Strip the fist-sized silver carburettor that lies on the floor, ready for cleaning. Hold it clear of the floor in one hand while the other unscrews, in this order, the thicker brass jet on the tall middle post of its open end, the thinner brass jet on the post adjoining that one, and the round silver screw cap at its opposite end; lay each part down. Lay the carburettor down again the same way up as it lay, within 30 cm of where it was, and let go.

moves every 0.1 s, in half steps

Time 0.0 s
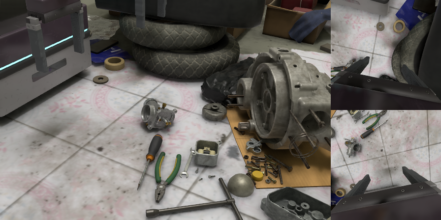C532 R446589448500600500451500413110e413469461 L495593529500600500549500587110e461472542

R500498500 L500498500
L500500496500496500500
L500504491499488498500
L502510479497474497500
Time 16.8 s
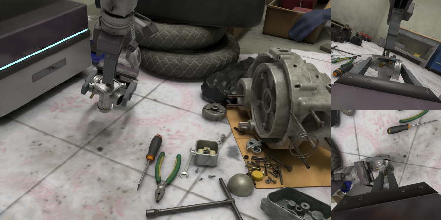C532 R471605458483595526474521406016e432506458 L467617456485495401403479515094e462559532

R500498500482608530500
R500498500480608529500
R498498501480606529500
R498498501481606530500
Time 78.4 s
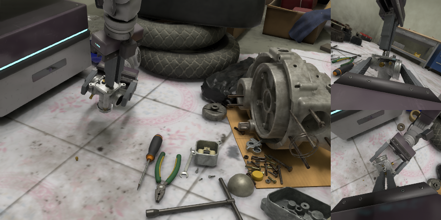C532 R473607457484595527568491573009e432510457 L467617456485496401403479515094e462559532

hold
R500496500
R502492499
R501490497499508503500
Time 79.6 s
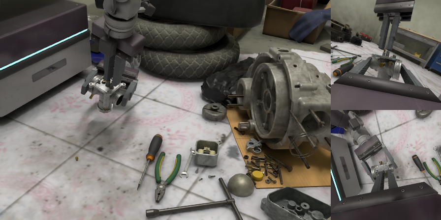C532 R473606457484595527583528452014e432510457 L467617456485495401403479515094e462559532

R500498500482608530500
R500498500482608530500
R500498500482606530500
R500498500482606530500
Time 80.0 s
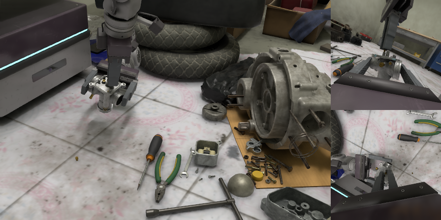C532 R473606457484595527516529406014e432510457 L467617456485495401403479515094e462559532

R500498500482608530500
R500498500481608530500
R498498501481606532500
R498498501482606530500
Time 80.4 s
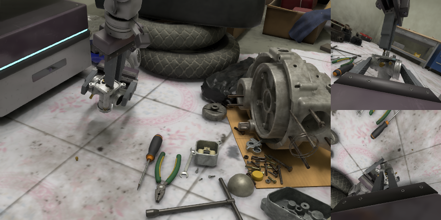C532 R473606457483595527431508428014e432510457 L467617456485495401403479515094e462559532

R498498501482608530500
R500498500482608530500
R500498500482606530500
R498498501481606530500
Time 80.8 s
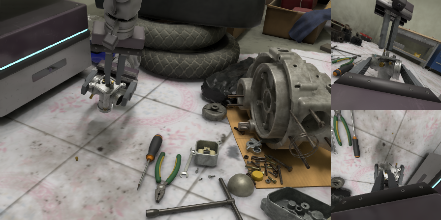C532 R473606457483595527401483499014e432510457 L467617456485495401403479515094e462559532

R498498501481608530500
R500498500482608530500
R500498500482606530500
R500498500481606530500
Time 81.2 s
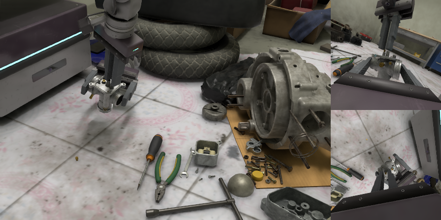C532 R473606457483595527437469571014e432510457 L467617456485495401403479515094e462559532

R500498500481606530500
R500498500483600527500
R498498501490564517500
R498498501496524506500
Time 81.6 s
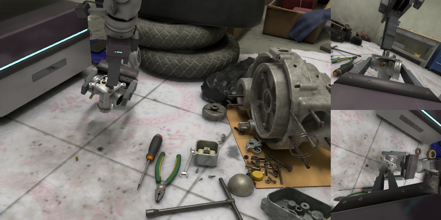C532 R473606457483595527492471595014e432510456 L467617456485495401403479515094e462559532

hold
hold
R500500500
R501502502
R499502503
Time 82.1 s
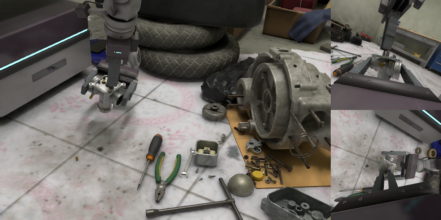C532 R473606457484595527492471595014e432510457 L467617456485495401403479515094e462559532

R498500501
hold
R500498500500500500486
hold
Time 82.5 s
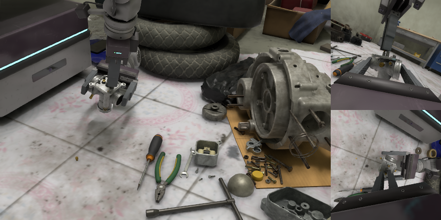C532 R473607457484595527492471595006e432510457 L467617456485495401403479515094e462559532

hold
hold
R500498500501492497500
R500498500507456486500
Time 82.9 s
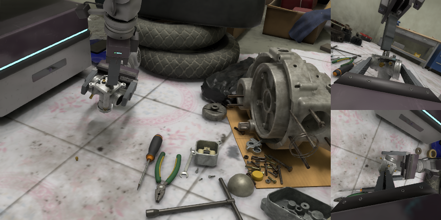C532 R473607457484595527490471595004e432510457 L467617456485495401403479515094e462559532

R500498500514416476500
R498498501518398470500
R498498501518394470500
R500498500518392470500
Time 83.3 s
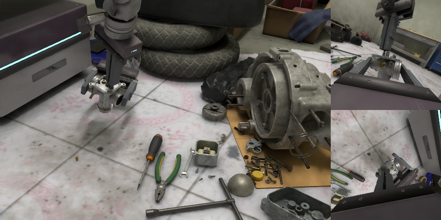C532 R473607457484595527434469569004e432510457 L467617456485495401403479515094e462559532

R500498500519392470500
R498498501519394470500
R498498501519394470500
R498498501518392470500
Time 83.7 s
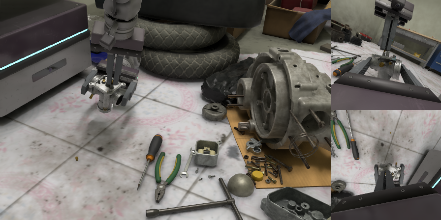C532 R473607457483595527402487486004e432510457 L467617456485495401403479516094e462559532

R498498501517392469500
R498498501519394470500
R500498500519394470500
R500500500518392470500
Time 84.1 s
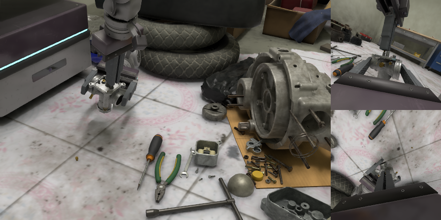C532 R473607457484595527441513420004e432510457 L467617456485495401403480515094e462559532

R498498501518392470500
R498498501519392470500
R498498501519394470500
R498498501518394470500
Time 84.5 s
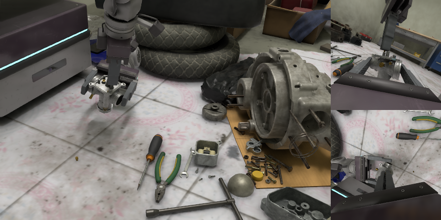C532 R473607457483595527520530407004e432511457 L467617456485495401403480516094e462559532

R498498501517392469500
R498500501519392468500
R500500500519394470500
R500498500518394470500
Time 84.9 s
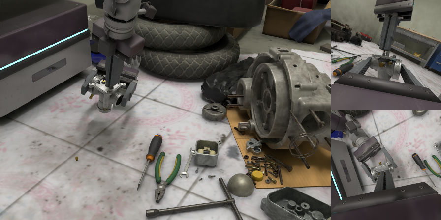C532 R473607457484595527585528455004e432510457 L467617456485496401403479515094e462559532

R497498499517392469500
R498498501517392469500
R500500500518392470500
R500500500519392470500
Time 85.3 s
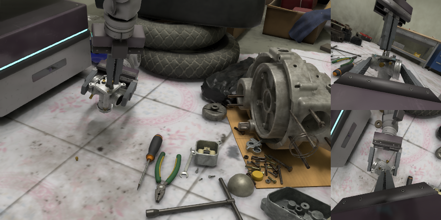C532 R473607457483595526594507534004e432510457 L467617456485496401403479515094e462559532

R498500501518400472500
R498498501510438483500
R498498501504478494500
hold
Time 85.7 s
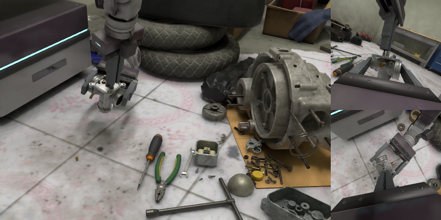C532 R473607457483595527568491573004e432510457 L467617456485495401403479515094e462559532

R500500500500500500500
hold
R498500501500500500510
hold
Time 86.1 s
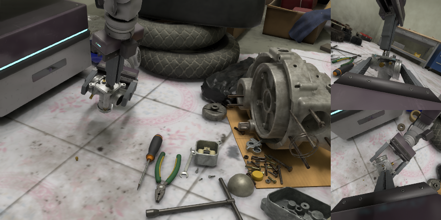C532 R473607457483595527568491573004e432511457 L467617456485496401403479515094e462559532

hold
hold
R500498500
R500496500
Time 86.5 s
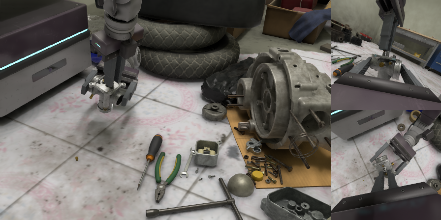C532 R473607457483595527568491573014e432511457 L467617456485495401403479515094e462559532

R500496500498508501500
R500496500492544512500
R500498500486584524500
R500498500482602530500
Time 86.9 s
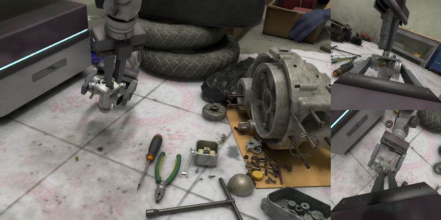C532 R473607457484595527592504540014e432510457 L467617456485495401403479515094e462559532

R498498501481606530500
R498498501481608530500
R500498500481608530500
R500498500482606530500
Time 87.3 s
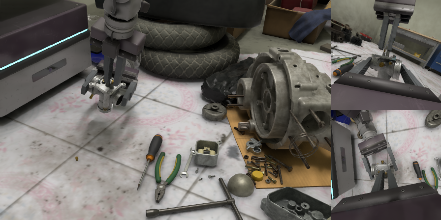C532 R473607457484595527588526461014e432510457 L467617456485495401403479515094e462559532

R500498500482606530500
R500498500481608530500
R500498500481608530500
R498498501482606530500
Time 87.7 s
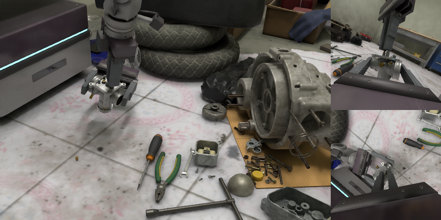C532 R473607457484595527527530408014e432510457 L467617456485495401403479515094e462559532

R498498501482606530500
R500498500482608530500
R500498500482608530500
R500498500482608530500
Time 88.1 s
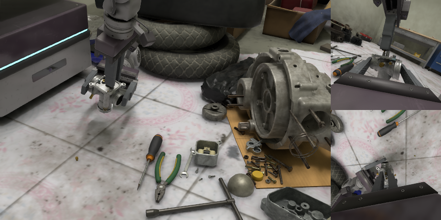C532 R473607457484595527447515416014e432510457 L467617456485495401403479515094e462559532

R500498500481606530500
R500498500481606532500
R498498501482608530500
R498498501482608530500
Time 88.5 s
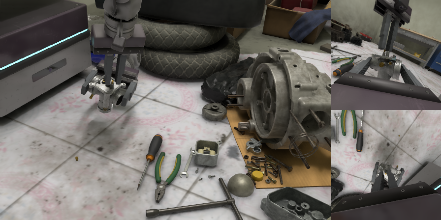C532 R473607457483595527405492470014e432510457 L467617456485495401403479515094e462559532

R500498500482606530500
R500500500481606530500
R498498501481608530500
R498498501482608530500
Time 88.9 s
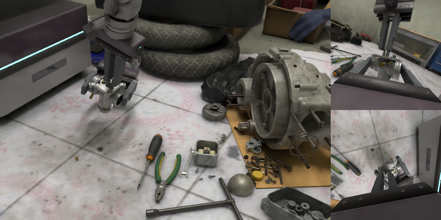C532 R473607457483595527417472548014e432510457 L467617456485495401403479515094e462559532

R500498500482608530500
R500498500481606530500
R500498500482598528500
R498498501488562518500
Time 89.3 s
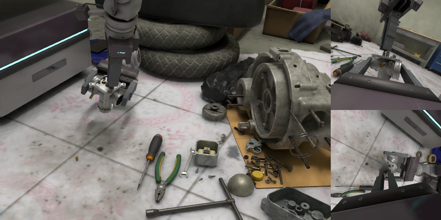C532 R473607457483595527487471595014e432510457 L467617456485495401403479515094e462559532

R500498500496524506500
hold
hold
R498498501500500500486
hold
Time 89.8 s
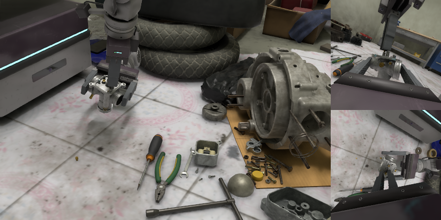C532 R473607457483595527492471596014e432510457 L467617456485495401403479515094e462559532

hold
hold
R500498500501492497500
R500498500507456486500
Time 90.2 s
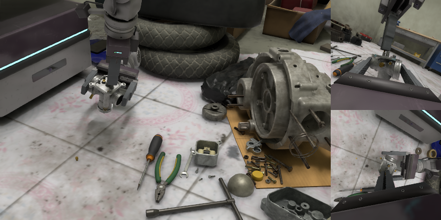C532 R473607457483595527490471595004e432510457 L467617456485495401403479515094e462559532

R500498500514416476500
R500498500518396470500
R500498500519394470500
R500498500519394470500
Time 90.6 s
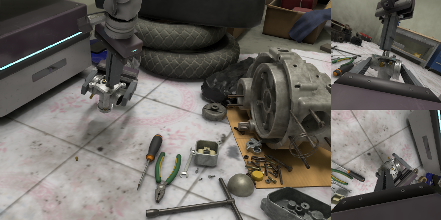C532 R473607457483595527427470561004e432510457 L467617456485495401403479515094e462559532

R498498501519392470500
R498498501519392468500
R498498501519394468500
R500498500518394470500
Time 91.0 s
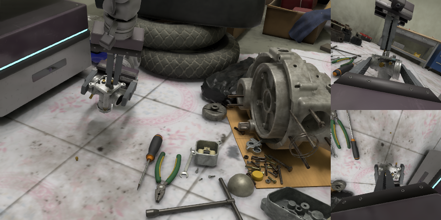C532 R473607457484595527402488486004e432510457 L467617456485495401403480516094e462559532

R500498500518392470500
R498498501519392470500
R498498501519394470500
R498498501518394470500
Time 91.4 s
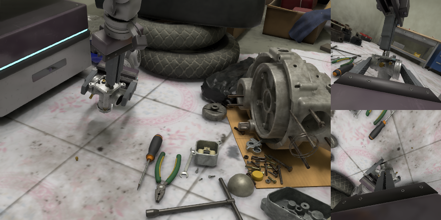C532 R473607457484595527434510426004e432510457 L467617456485495401403480516094e462559532

R498498501518392470500
R498498501518392470500
R498498501518392470500
R498498501519392470500
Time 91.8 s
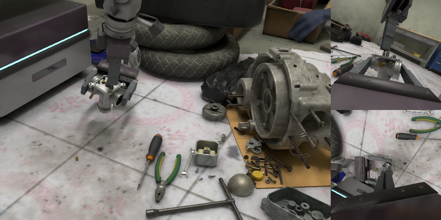C532 R473607457484595527520530407004e432510457 L467617456485495401403479516094e462559532

R498498501519394470500
R497498499518394470500
R497498499518392470500
R500498500518392470500
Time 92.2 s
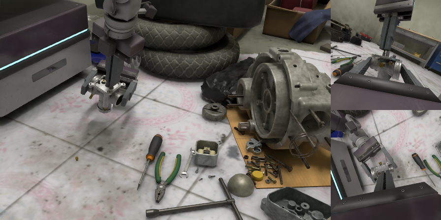C532 R473606457484595527585528456004e432510457 L467617456485495401403479516094e462559532

R498500501518394470500
R498500501517394469500
R500498500519392468500
R500498500519392470500
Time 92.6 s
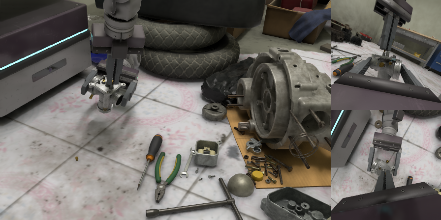C532 R473607457484595527597510524004e432510457 L467617456485495401403479516094e462559532

R500500500516400471500
R497500499509438481500
R498498501504476494500
R500498500502496499500
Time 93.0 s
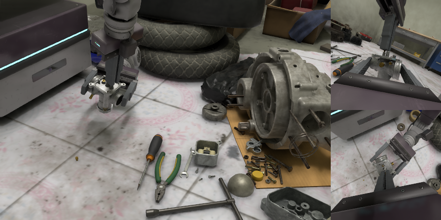C532 R473606457483595527568491573004e432510457 L467617456485495401403479516094e462559532

hold
R498500501500500500510
hold
hold
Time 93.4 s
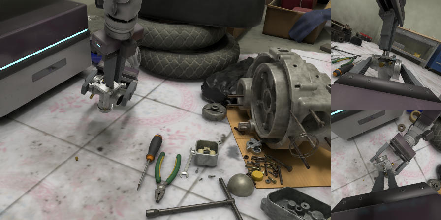C532 R473607457483595527567491573014e432511457 L467617456485495401403479515094e462559532

R500498500
R500498500498508501500
R500498500492544512500
R500496500485584524500
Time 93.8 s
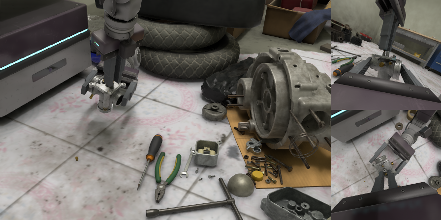C532 R473607457483595527577495564014e432510457 L467617456485495401403479515094e462559532

R500498500482604530500
R500498500482608530500
R498498501481608530500
R498498501481606530500
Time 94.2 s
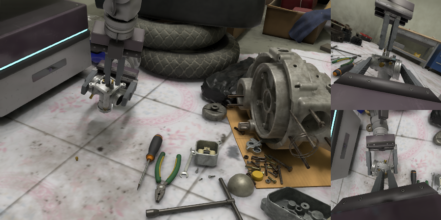C532 R473607457484595527598520490014e432510457 L467617456485495401403479515094e462559532

R500498500481606530500
R500498500482606530500
R500498500482608530500
R500498500481608530500
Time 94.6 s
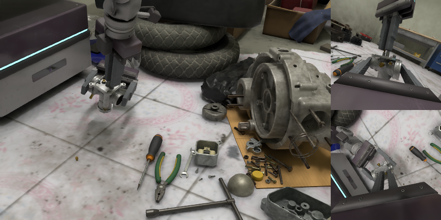C532 R473607457484595527555531422014e432510457 L467617456485495401403479515094e462559532

R500498500481606530500
R498498501482606530500
R498498501482608530500
R500498500482608530500
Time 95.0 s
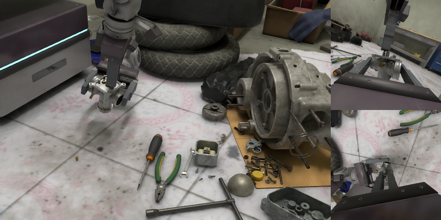C532 R473607457484595527476522406014e432510457 L467617456485495401403479515094e462559532

R500498500482608530500
R500498500482606530500
R500498500481606530500
R498498501481608530500
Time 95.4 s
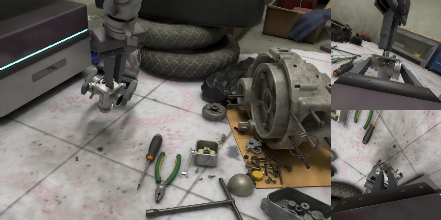C532 R473607457484595527413499451014e432510457 L467617456485495401403479515094e462559532

R498498501482608530500
R500498500482608530500
R500498500482606530500
R500498500482606530500
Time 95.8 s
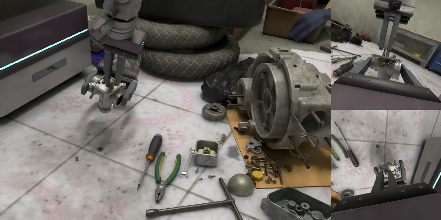C532 R473607457484595527407476529014e432510457 L467617456485495401403479515094e462559532

R500498500481608530500
R500498500481608530500
R498498501482606530500
R498498501483600527500
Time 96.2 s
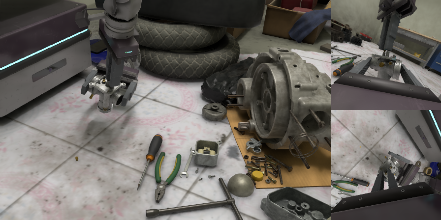C532 R473607457484595527463469588014e432510457 L467617456485495401403479515094e462559532

R500498500488564518500
hold
hold
hold
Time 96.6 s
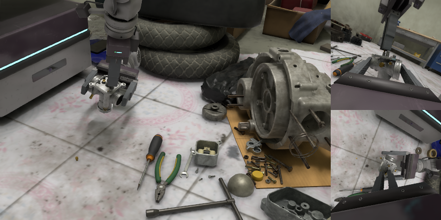C532 R473606457483595527492472596014e432510457 L467617456485495401403479515094e462559532

R498500501500500500486
hold
hold
hold
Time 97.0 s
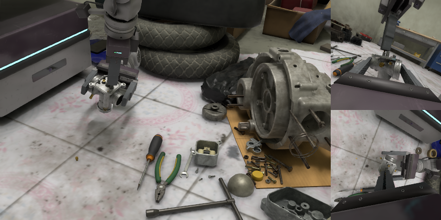C532 R473607457483595527492472596004e432510457 L467617456485495401403479515094e462559532

R500498500503476492500
R500498500512434482500
R500498500517404473500
R498498501519394470500
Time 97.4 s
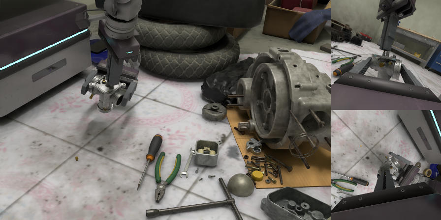C532 R473607457483595527442469575004e432511457 L467617456485495401403479515094e462559532

R498498501519394470500
R498498501519394470500
R500498500519392470500
R500498500519392470500
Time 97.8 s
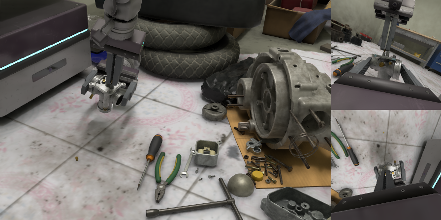C532 R473607457483595527402481506004e432510457 L467617456485495401403479515094e462559532

R498498501518394470500
R498498501517394469500
R498498501519392470500
R498498501519392470500
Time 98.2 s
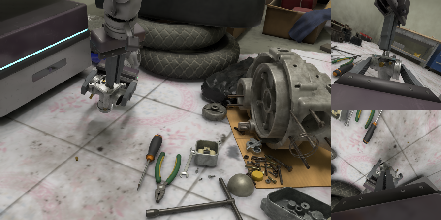C532 R473607457484595527426507433004e432510457 L467617456485495401403479515094e462559532

R498498501518392470500
R498498501518394470500
R500498500518394470500
R498498501519392470500
